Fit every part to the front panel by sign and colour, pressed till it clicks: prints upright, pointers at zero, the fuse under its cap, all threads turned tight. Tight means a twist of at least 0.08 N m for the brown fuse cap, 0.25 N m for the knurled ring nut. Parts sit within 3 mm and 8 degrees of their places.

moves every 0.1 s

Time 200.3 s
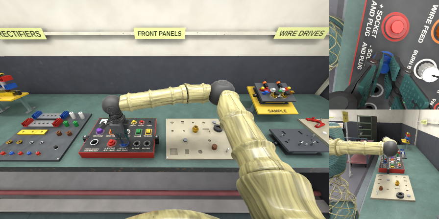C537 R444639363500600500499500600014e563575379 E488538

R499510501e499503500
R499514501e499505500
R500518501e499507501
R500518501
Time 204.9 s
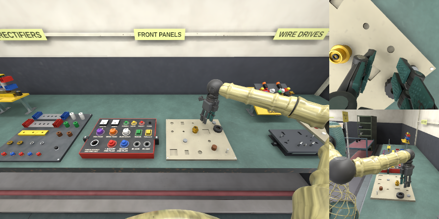C537 R572642410500600499590500543041e656578329 E488538

R543507516500514500500
R536506513501513500500
R524508510501509499500e510503487
R514509506500505499500
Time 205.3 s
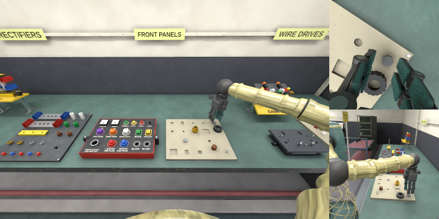C537 R586644415500600500596501527041e661578324 E488538

R505507503
hold
R499501501
hold
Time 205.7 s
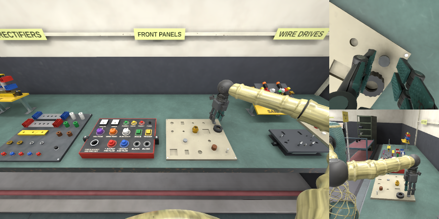C537 R587645415500600500596500527041e661579323 E488538

R499503501
R499513501500501500500
R499522501
R499519501
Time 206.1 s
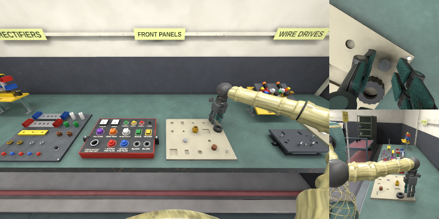C537 R587651415500600500597500526041e661579324 E488538

R500510501
R499504501
hold
hold
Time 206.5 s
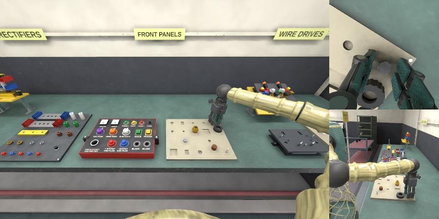C537 R586652415500600500597500526041e660580324 E488538

R500501501500500500460
hold
hold
hold
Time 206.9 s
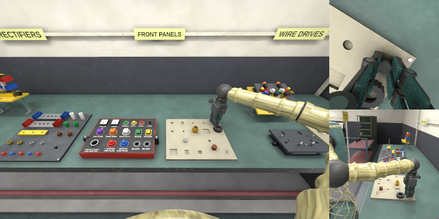C537 R587652415500600500597500526021e660580324 E488538

hold
hold
hold
R499494500
R498485500
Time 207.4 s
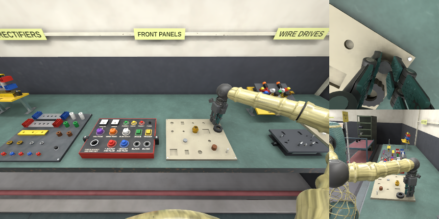C537 R586650415500600500597500526021e660579323 E488538

R490477497
R480474493e501495499
R468478489e498496503
R459487484e494496508
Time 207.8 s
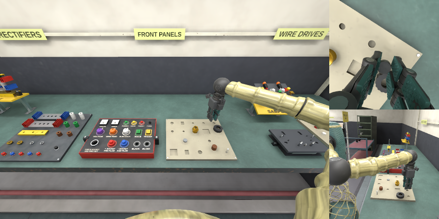C537 R576639411500600500597500526021e659578325 E488538

R454493483e492497511
R452497482e490497513
R453499482e489497514
R453499482e488498515
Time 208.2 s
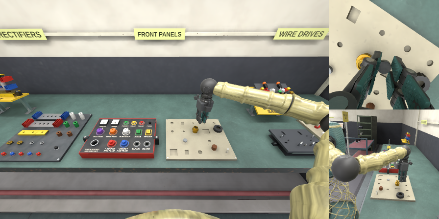C537 R556637402500600500597500526021e654576333 E488538

R453499482e485497517
R453500482e482496519
R452499482e482497519
R453498483e478498521
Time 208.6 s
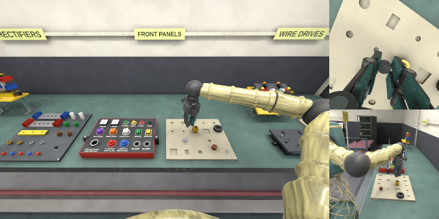C537 R535636393500600500597500526021e644575342 E488538

R453499483e477497521
R453499483e474495522
R453499482e472495522
R453498482e470494522
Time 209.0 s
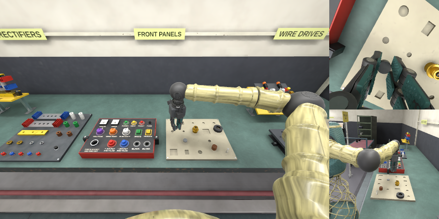C537 R514634385500600500597500526021e632574353 E488538

R453499482e468497522
R453499482e465498522
R453500482e464497521
R453499482e462495520
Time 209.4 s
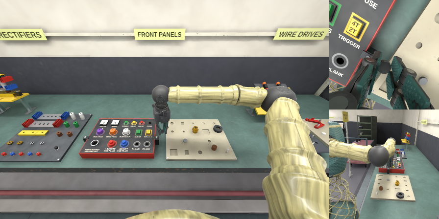C537 R494634377500600500597500526021e615574364 E488538

R453499482e460495519
R453498482e457496518
R453500483e458496516
R454502483e456496515
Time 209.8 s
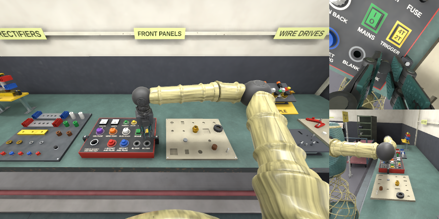C537 R473632368500600500597500526021e596571372 E488538

R459507485e460500512
R467513488e468502509
R481518493e481507505
R492515498
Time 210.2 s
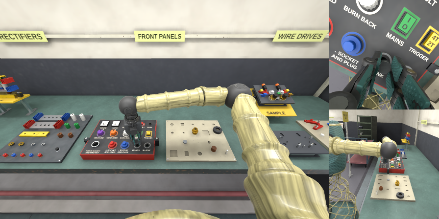C537 R461642363500600500597500526021e581579376 E488538

R498512499
hold
hold
hold
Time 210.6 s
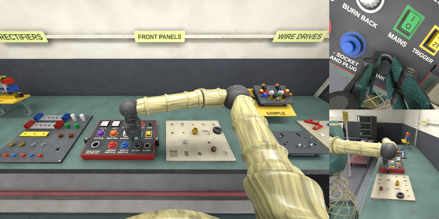C537 R461643363500600500597500526021e581580377 E488538

R500503501
R500506501
R500509501
R500511501
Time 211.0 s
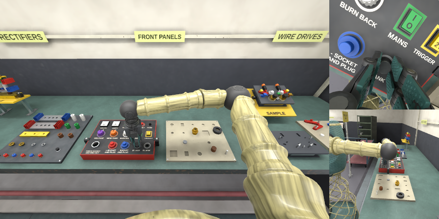C537 R461646363500600500597500526021e581580377 E488538

R500508501
hold
hold
R500506501
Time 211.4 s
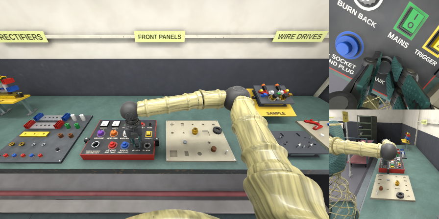C537 R461647363500600500597500526021e581581377 E488538

R500511501e500504500
R500514501e500506500
R500517501e499507499
R500518501
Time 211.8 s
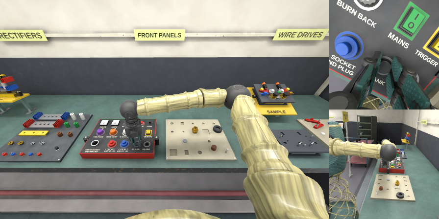C537 R461646364499600501597501526021e580581377 E488538

hold
hold
hold
R500511501
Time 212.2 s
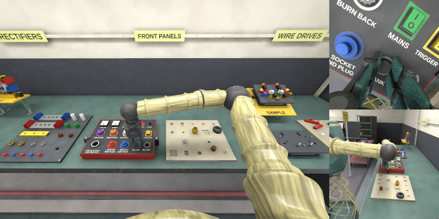C537 R461646364499600501597501526021e580581377 E488538

R500504501
R500502501
R500500501
hold
hold
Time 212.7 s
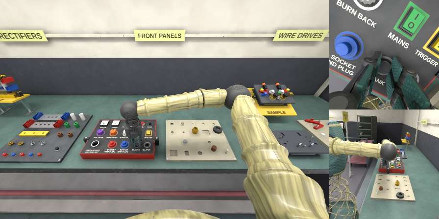C537 R461646363499600500597501526021e581579376 E488538

R500500501499499499512
hold
hold
hold
hold
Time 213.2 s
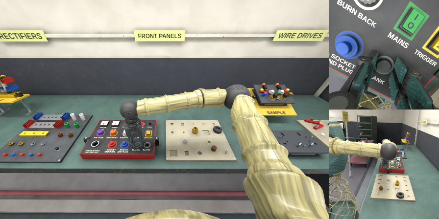C537 R461645363500600500596500527033e580579377 E488538

hold
R500494501e502497500
R503487502
R515484503500496500500
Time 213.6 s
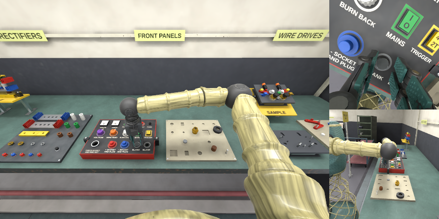C537 R463641364500600500596500528033e581578376 E488538

R527485505500491500500e530488492
R535491507500487500500e538494490
R538499508500484500508e540498487
R538504508500483500500e540497486
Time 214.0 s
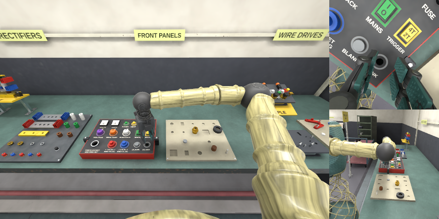C537 R479637366500600500588500547040e596574372 E488538

R538508507500483499500e540501484
R538506508500483500500e539498483
R539508507499483499500e539502481
R538506508500483499500e538498481
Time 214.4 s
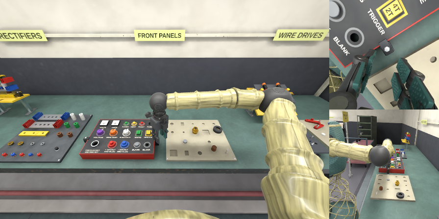C537 R496639369500600500573500569041e613575365 E488538

R538508507500483499500e537501478
R538505508500483500500e537498477
R538508507499483500500e537502475
R538506508500483500500e535498474
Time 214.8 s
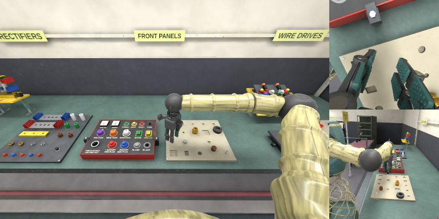C537 R513642372500600499552501585041e629577355 E488538

R538509507500483499500e534502474
R537506508500483499500e532500473
R535509507500484499500e529499474
R525512505500488500500
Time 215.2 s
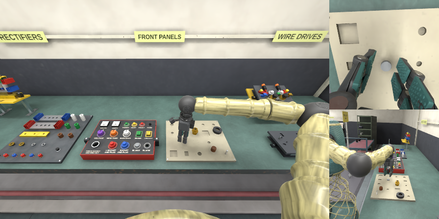C537 R529647375500600500530500595041e642580345 E488538

R514510504500493500500
R506507502500497499500
hold
hold
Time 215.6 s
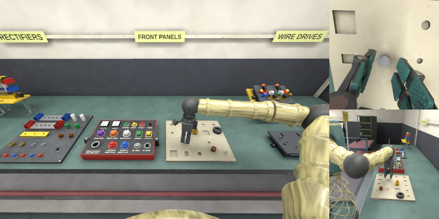C537 R532649376500600500525500597041e645581342 E488538

R499512501
R499522501
R499520501
R499511501
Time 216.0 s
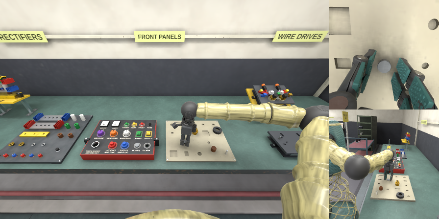C537 R531656375500600500525500597041e644583342 E488538

hold
hold
R500501501500500500460
hold
hold
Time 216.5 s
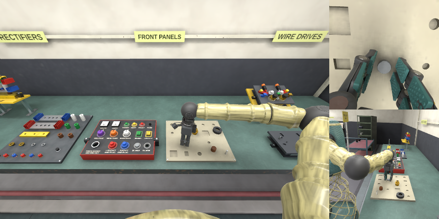C537 R531656376500600500526500597029e645583342 E488538

hold
R499502501
hold
hold
hold
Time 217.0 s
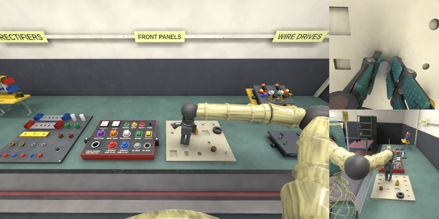C537 R531656376500600500526500597021e644583342 E488538

R499494500
R496486500e503496498
R484483497e494495506
R471483495
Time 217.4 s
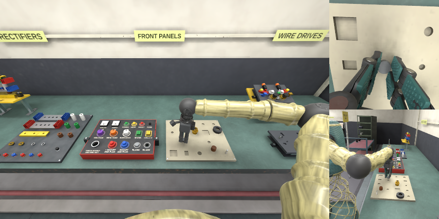C537 R527649374500600500526500597021e643582344 E488538

R461485494
R457491492e470497525
R456492492e468498525
R456493492e466496524
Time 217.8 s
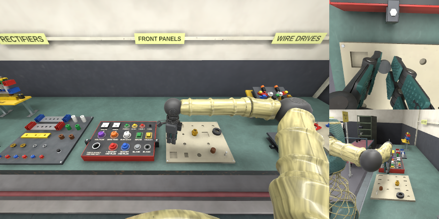C537 R508648371501600500526500597021e628583356 E488538

R455493491e464495523
R455493491e463494523
R456495492e462495521
R457494492e462496519
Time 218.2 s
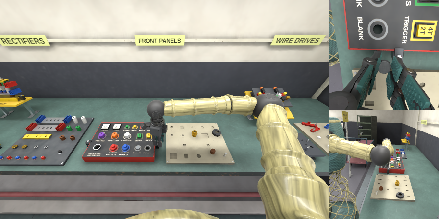C537 R489647366501600500526500597021e610586366 E488538

R459496493e463495517
R464505492e467500514
R476508496e478502509
R488510500
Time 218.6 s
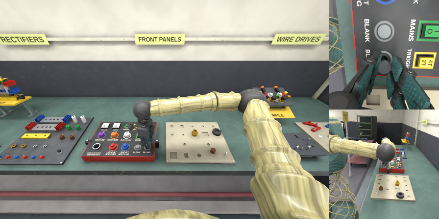C537 R476645363501600500525500597021e596581372 E488538

R497509500
R499503501
hold
hold
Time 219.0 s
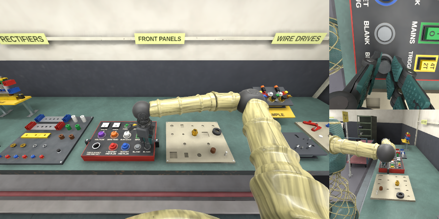C537 R475646363500600500526500597021e595582373 E488538

R500504501
R500506500
R500509500
R499511501
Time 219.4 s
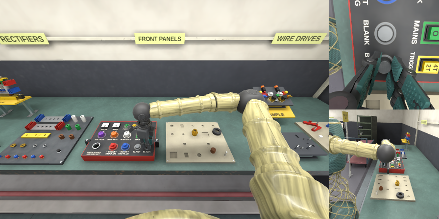C537 R476649363500600500526500597021e595583373 E488538

R499508501
hold
hold
R500506501
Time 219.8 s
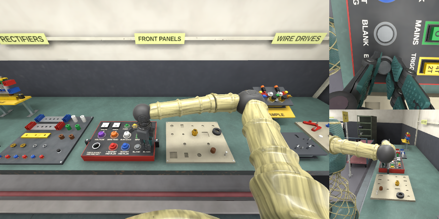C537 R475650363500600500526500597021e594584373 E488538

R500511501e502505499
R500514501e502507499
R499517501
R499518501
